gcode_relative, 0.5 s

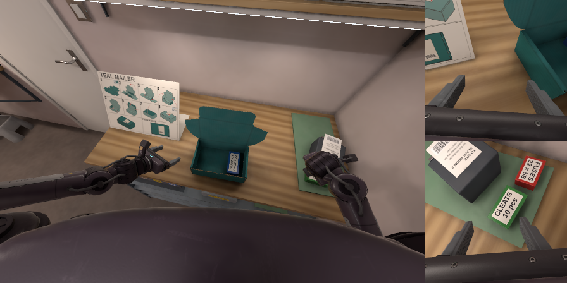R 360 -410 113, 26 -49 -83, -94 -34 -9, 72. L 419 214 96, 66 -40 -64, -53 -85 -2, 95. Base. Head 3 58. Camera 121 4 692, 53 2 -85, 4 -100 0

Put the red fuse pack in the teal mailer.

T1 G91 G1 X-16.4 Y-81.7 Z-13.6 A5.9 B5.3 C-17.7 S71.6
T2 G91 G1 X0.4 Y0.1 Z-0.2
